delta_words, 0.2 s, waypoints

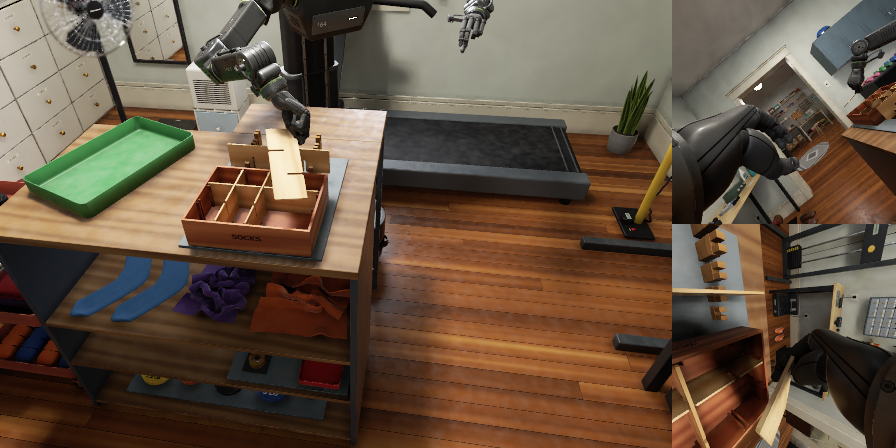R -110 569 970, -8 77 -63, 96 22 15, 0, tips 1 58 93, 17 32 100, 6 39 103, -9 36 47, -18 36 42. L 350 490 1361, -26 68 -69, 20 73 65, 20, tips 13 -23 104, 19 -55 106, 6 -55 105, -8 -34 55, -18 -33 50. Base. Camera 1320, -1 64 77, 100 2 0

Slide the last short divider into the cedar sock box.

R right 7 up 13 away 30 tipaway 1 ccw 3 tipright 1t514507497i499497499m498490494r500499500l500500500 L left 49 down 7 near 27 tipnear 5 cw 2 tipleft 5 open 1t500500500i500500500r500500500l500500499 B500500500
